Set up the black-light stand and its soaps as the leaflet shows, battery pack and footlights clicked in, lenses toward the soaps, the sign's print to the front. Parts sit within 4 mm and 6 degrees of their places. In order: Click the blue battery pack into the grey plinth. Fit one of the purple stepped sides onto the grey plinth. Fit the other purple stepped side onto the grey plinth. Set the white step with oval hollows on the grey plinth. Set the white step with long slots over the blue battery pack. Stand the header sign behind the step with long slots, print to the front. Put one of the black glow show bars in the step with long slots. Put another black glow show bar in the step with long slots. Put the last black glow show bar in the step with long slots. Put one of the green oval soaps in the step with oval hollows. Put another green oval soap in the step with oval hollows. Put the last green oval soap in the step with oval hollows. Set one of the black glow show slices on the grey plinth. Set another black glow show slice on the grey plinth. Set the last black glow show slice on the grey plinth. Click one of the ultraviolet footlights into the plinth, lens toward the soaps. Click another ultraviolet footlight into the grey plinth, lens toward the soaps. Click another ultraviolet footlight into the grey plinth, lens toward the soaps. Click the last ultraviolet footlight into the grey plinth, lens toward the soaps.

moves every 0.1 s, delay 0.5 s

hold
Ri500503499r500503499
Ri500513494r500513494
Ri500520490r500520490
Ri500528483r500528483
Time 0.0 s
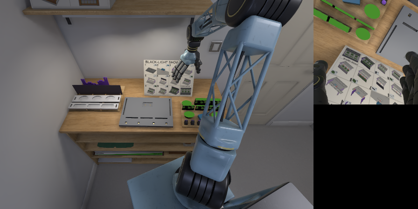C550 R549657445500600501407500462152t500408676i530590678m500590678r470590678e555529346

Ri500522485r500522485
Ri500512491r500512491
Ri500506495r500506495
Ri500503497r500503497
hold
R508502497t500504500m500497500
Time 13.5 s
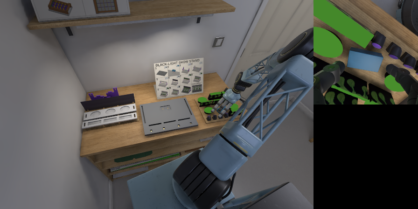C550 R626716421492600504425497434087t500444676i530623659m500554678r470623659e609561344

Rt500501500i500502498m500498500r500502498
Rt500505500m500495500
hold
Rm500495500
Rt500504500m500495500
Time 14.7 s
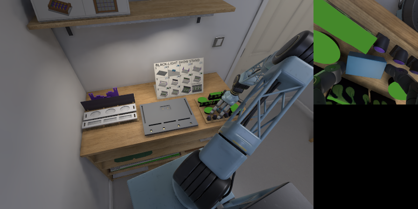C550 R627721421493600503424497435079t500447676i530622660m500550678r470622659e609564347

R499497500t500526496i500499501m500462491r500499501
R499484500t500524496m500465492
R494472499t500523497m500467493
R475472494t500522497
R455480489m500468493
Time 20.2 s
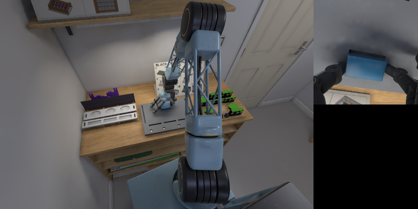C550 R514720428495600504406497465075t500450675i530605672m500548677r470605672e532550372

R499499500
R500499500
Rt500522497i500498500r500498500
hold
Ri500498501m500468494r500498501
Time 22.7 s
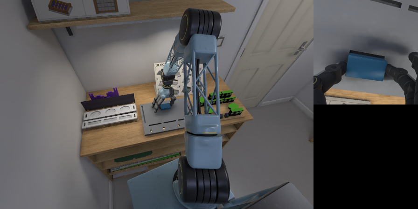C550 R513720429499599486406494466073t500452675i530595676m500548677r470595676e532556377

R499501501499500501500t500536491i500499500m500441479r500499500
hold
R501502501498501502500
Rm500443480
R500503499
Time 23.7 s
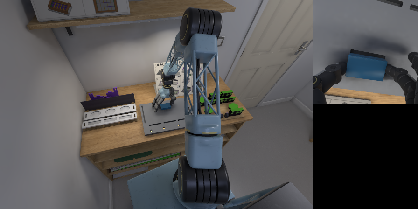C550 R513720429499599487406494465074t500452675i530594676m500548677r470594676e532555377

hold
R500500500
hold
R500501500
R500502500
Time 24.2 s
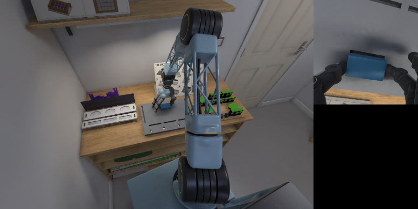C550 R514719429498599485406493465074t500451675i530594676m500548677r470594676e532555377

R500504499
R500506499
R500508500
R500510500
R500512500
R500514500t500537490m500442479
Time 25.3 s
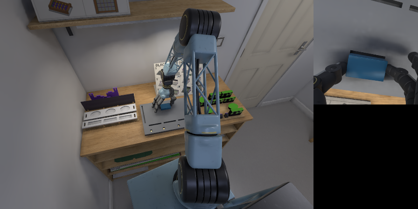C550 R514720429499599487406495465073t500452675i530594676m500549677r470594676e531556378

R499526500t500530494i500501500m500449485r500501500
R499528500t500536491m500440479
R499530500t500537491m500439478
R500502503500500500500
hold
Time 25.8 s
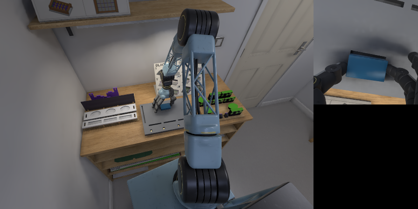C550 R514721430501599488406497465074t500453674i530594676m500550677r470594676e530556378

hold
R502504500
Rt500539489m500441479
hold
R501503500
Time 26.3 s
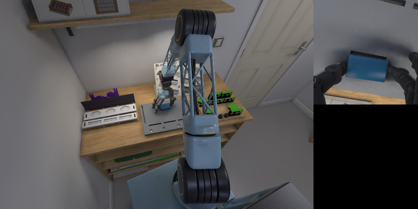C550 R513720429504599490406500465073t500453674i530595676m500549677r470595676e526554376

R501502499
R500501499
hold
R500500499
R500498499
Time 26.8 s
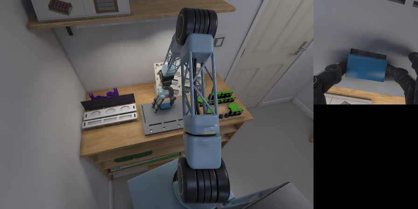C550 R514720430502599490406498465073t500452675i530595676m500549677r470595676e528555376

hold
hold
R500499500
hold
hold
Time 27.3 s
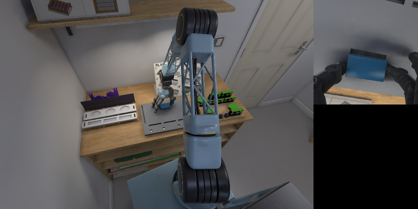C550 R513720430502599489406498465073t500452675i530595676m500548677r470595676e528555376

R501499499497500500500
R501498498494500499500
R501498498492501499500
R500498498491501500500
R500498498493501500500
hold
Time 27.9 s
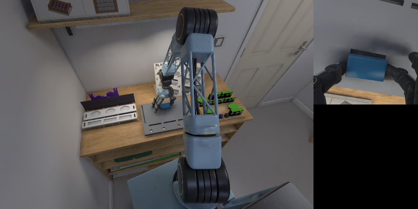C550 R513720429502599488406498465073t500452675i530595676m500548677r470595676e528554376

hold
hold
hold
hold
hold
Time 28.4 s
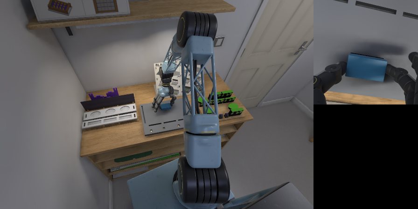C550 R514719428503597476406494467073t500452675i530595676m500548677r470595676e529558378

R500501499502500500500
R501501499503500500500
R500501499504500500500
R500501499503500500500
R500503499502500500500
R501505500
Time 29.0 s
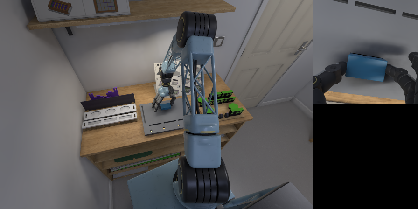C550 R514719428503597476406494467073t500452675i530595676m500548677r470595676e530558379

R500506500
R500506500
R500508500
R500510500
R500512500
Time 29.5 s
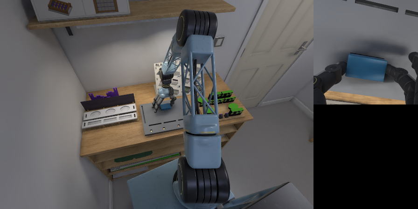C550 R514720428503598481406496467073t500452675i530595676m500548677r470595676e529557378

R500514500
R500516500t500537490i500499500m500442480r500499500
R500501501500500500500t500533493m500447484
R500500501499500502500t500531493m500449485
hold
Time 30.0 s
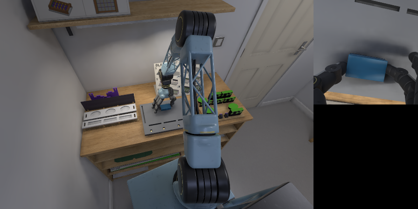C550 R514721428504598482406497467073t500452675i530595676m500549677r470595676e528557379

hold
hold
hold
R500500500500500500500t500535492m500446483
Rt500536491m500445482
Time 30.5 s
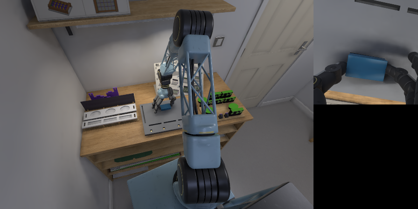C550 R514720428505598483406499467074t500451675i530594676m500548677r470594676e527556377

hold
hold
hold
R500500500
hold
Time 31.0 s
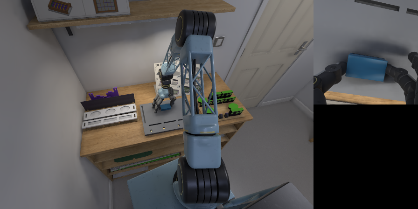C550 R514720428504598482406498467074t500452675i530594676m500548677r470594676e528556377

hold
hold
R500500500
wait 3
Rt500526495m500460491
Rt500508499m500488499
Rt500499500m500500501
hold
Rt500499500m500500499
Rm500500499
Rt500497501m500502500
Rt500488501i500511494m500508500r500511494
Rt500482501i500520489m500512501r500520489
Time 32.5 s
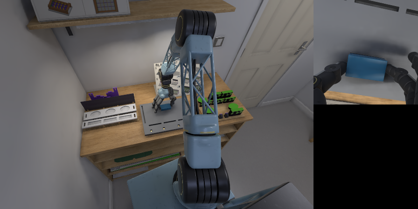C550 R514720428504598482406498467076t500450676i530594676m500550678r470594676e528556377

Rt500486500m500509501
Ri500514491m500504500r500514491
Ri500512491r500512491
Rt500500499i500510492r500510492
Rt500502499i500507494r500507494
Ri500504497r500504497
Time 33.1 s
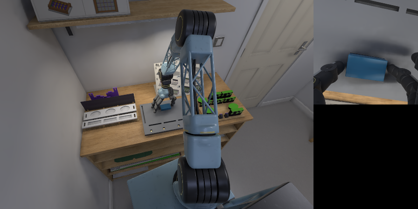C550 R514720428504598482406498467095t500440677i530603671m500558678r470603671e528556377

Rt500502500
R501498500499500501500t500502500
R501494500
R501488500
R500485500
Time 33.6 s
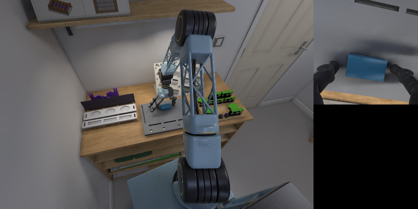C550 R514720428504598482406498467106t500433676i530622658m500562678r470622658e528556377

R500490500
hold
hold
hold
hold
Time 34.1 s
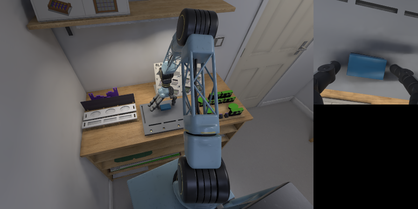C550 R514717427503598481406496467104t500435676i530625657m500562678r470625657e529555376

hold
hold
R499500501
hold
hold
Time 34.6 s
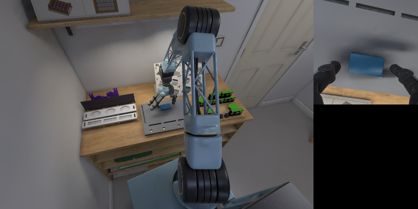C550 R514715428503598481406496467103t500435676i530625657m500562678r470625657e529553375

Rm500499500
Rt500503500m500495500
R500498499t500507500m500492500
Rt500510500m500490500
Rt500510500m500489500
R500500500502501501500t500508500m500489500
R500500499504502501500t500506500m500488500
R501499498504503501500t500506500m500488500
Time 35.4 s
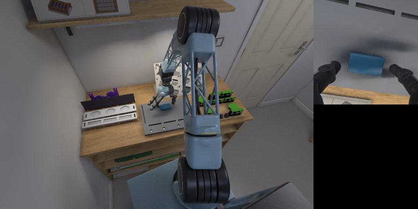C550 R514715428503598481406496467100t500436676i530625657m500559678r470625657e529554375

R500499500503502501500t500508500m500488500
R500500500503502500500t500510500m500488500
R500500500503502500500t500512500m500489500
R500499499502502501500t500512500m500496500
R501499499502502501500t500512500m500496500
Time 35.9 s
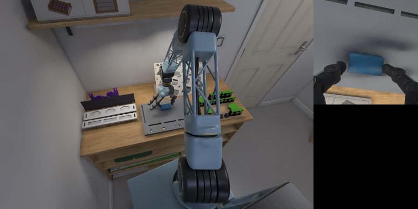C550 R514714427502599485405497469072t500448676i530625657m500543678r470625657e529552374

R501500500503502500500t500508500m500500501
R500500499503502500500t500508498i500498501m500485496r500498501
R499500499502502501500t500519494i500495504m500467487r500495504
R500500499502502501500t500529489i500493506m500457478r500493506
R499500499503502501500t500523492i500492506m500475488r500492506
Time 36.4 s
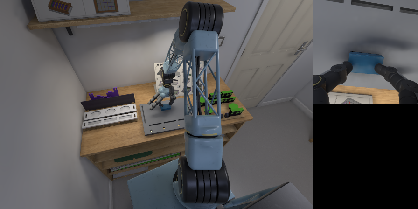C550 R514714427500599489404497473044t500462676i530625657m500529678r470625657e530550372

R495500498503501501500t500501501i500504496m500527511r500504496
R494501498502501502500t500498503i500507494r500507494
R494502498502502502500t500498503m500530512
R497501498
Rt500504500
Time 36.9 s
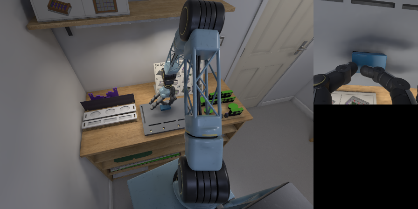C550 R515714427499600494403498477000t500473674i530619662m500493663r470619662e529548371

R499501500t500506499
R499502500t500507498
Rt500508498
Rt500508498
Rt500509498
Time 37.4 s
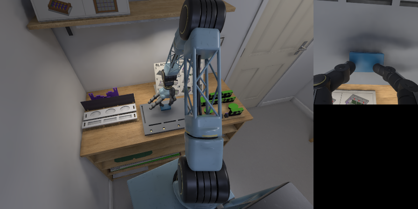C550 R514714427498600499402498479036t500466678i530625657m500526678r470625657e529546370

Rt500509497
Rt500510497
R497503499t500510497
R497505499t500510497
R496507499t500511496
R496509499
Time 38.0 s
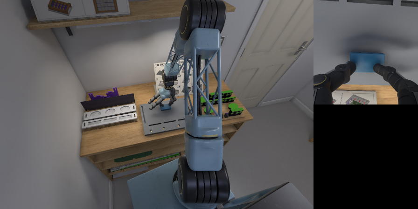C550 R514714427498600499402498479035t500468677i530625657m500526678r470625657e530547370

R497510498t500513496
R497511498t500508497i500499501m500498500r500499501
R497513497t500511497i500494505m500491498r500494505
R497513496t500516496i500493506m500482495r500493506
R497514496t500523493i500492506m500474491r500492506
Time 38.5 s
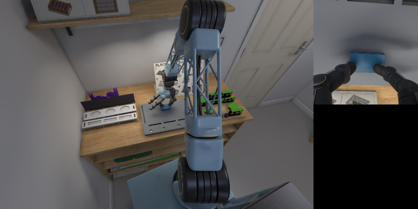C550 R514715428498600499402498479035t500467677i530625657m500525677r470625657e530547370

R495514496t500522493i500492506m500479491r500492506
R494515496t500501501i500506495m500517506r500506495
R492517495t500499502i500509493r500509493
R492519495t500499503
R500501501500500500500m500517506
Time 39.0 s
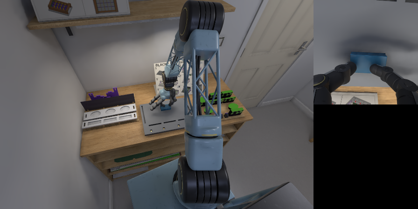C550 R515717428498600500402498480021t500470675i530619661m500514674r470619661e529549371

Rt500501503m500518506
Rt500501502m500517505
R502504499t500501500m500516504
Rm500516504
Rm500516504
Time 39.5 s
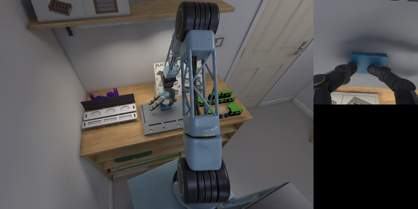C550 R515718429501600501402501480021t500470675i530624657m500514674r470624657e526549372

Rt500498500
Rm500516505
Rm500516505
Rm500517505
hold
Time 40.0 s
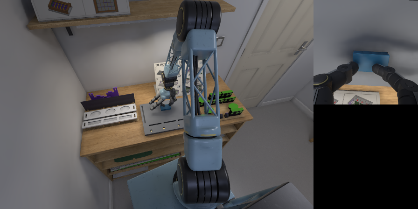C550 R516717429501600501402501480027t500473676i530625657m500523676r470625657e527548371

R496505498m500517505
R494503498m500518505
R487496498
R476489498
R459485498m500505501
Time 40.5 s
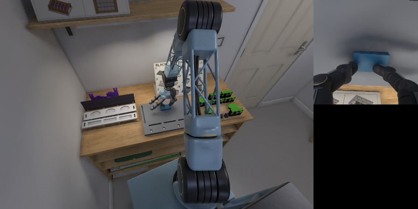C550 R516717429500600501402500480030t500471676i530625657m500525677r470625657e528548371

R446483498m500490498
R439483498m500487497
R437483497m500489497
R437483497499501501500m500494498
R436483497500502502500
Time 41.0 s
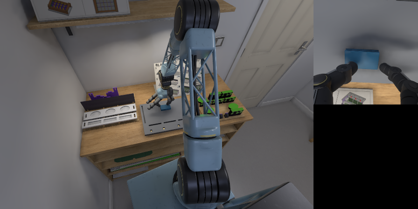C550 R509714428500600500402500480047t500471676i530625657m500541682r470625657e525547369

R436484498500502502500
R436484497e467501490
R436484497
R436484497
R436484497
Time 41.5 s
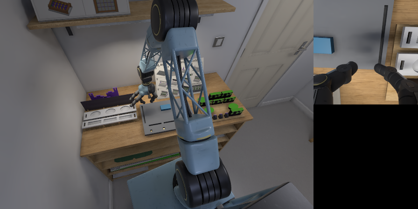C550 R475704427500600500402500481033t500471676i530625657m500528678r470625657e507543364

R437484498
R436484500
R436485503
R436488506
R437490510
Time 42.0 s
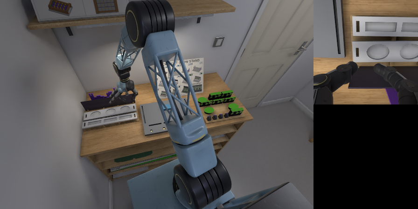C550 R440695426499600500402499482033t500471676i530625657m500527678r470625657e490545359

R439493516
R443496521
R450499523
R457501522
R465502519
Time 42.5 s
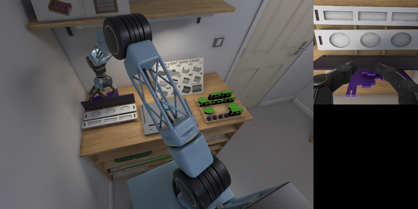C550 R405687428499600500402499482033t500471676i530625657m500527678r470625657e473553357

R474504515
R479505508501500501500i500508493r500503497
R485504502i500513489r500510491
Ri500516487r500514488
R490503496i500518485r500514488
